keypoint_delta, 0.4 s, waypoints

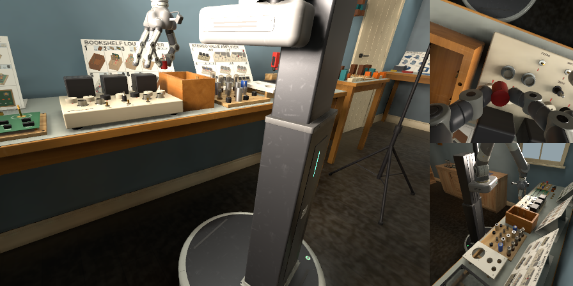R -194 65 904, 1 100 1, -63 1 -78, 18, tips 0 -24 175, 30 95 176, 0 18 178, -30 100 174. Base. Camera 1086, 1 41 91, 100 -4 0

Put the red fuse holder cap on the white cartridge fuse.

R419497452469500492524500505t500517493i500500500m500471486r500500500 B500500500
